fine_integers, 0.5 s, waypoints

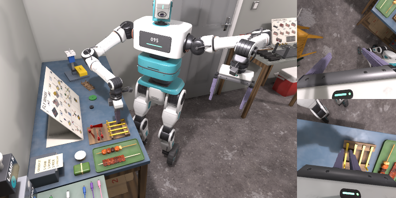R 449 -76 38, 0 0 -100, 69 73 0, 20. L 351 472 325, 0 0 -100, 0 -100 0, 128. Base. Camera 1170 453 871, -72 -33 -60, -45 89 5
44905,-7578,3807,-11586,-29187,16,2039,35111,47207,32507,31415,25,12,12800,0,0,0

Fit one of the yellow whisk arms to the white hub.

44937,-7554,2754,-11620,-29208,-41,2039,35112,47214,32507,31415,25,11,12800,-1,0,0
